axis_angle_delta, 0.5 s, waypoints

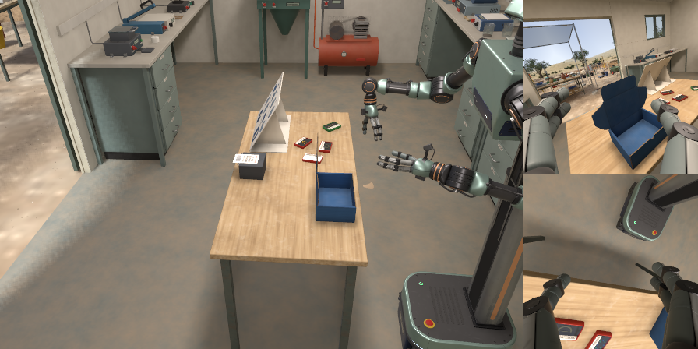R 435 -443 905, -11 25 -96, -40 88 27, 116, tips 0 -67 145, 12 66 147, -12 66 147. L 435 149 1144, 88 -47 0, -45 -85 -28, 115, tips 0 67 145, 12 -66 146, -12 -66 146. Base. Camera 659 1470 1955, 14 -82 -56, -99 -14 -4

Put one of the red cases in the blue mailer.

right position: -0.1 -0.2 0.0; rotation: 1.00 0.02 0.03 0.1; gripper: 11.6; thumb: 0.0 -0.1 0.0; index: 0.0 0.0 0.0; middle: 0.0 0.0 0.0
left position: -0.1 -0.2 0.1; rotation: 0.82 -0.44 0.36 0.1; gripper: 11.6; thumb: 0.0 0.1 0.0; index: 0.0 0.1 0.0; middle: 0.0 0.0 0.0
base: -1.7 -8.7 13.6
